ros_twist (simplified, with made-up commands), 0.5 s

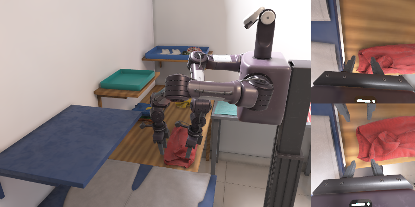R 351 97 874, 20 -10 -97, 0 -99 11, 46. L 485 98 874, -10 -10 -99, 0 -99 10, 46. Base. Camera 152 1224 1624, 29 -88 -39, -95 -30 -3

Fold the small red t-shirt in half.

right_twist: {linear: {x: -0.001, y: 0.004, z: -0.036}, angular: {x: 0.00, y: -0.02, z: 0.00}}
right_gripper: {position: 0.046}
left_twist: {linear: {x: -0.005, y: 0.003, z: -0.038}, angular: {x: 0.00, y: 0.02, z: 0.00}}
left_gripper: {position: 0.046}
cmd_vel: {linear: {x: 0.000, y: 0.001}, angular: {z: 0.000}}
